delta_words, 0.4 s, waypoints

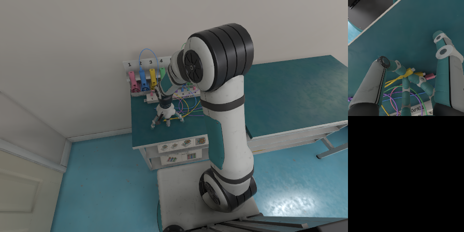R -43 728 462, 0 100 -1, -25 1 97, 11, tips 0 -13 133, 91 -29 144, 6 12 133, -8 11 133, -91 -29 144. Base. Head -10 56. Camera 756, 0 83 56, 100 0 0

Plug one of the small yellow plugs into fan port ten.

R right 10 down 18 tipaway 0 close 11t500508495i500500501m497494495r504494495l500500501 B500500500
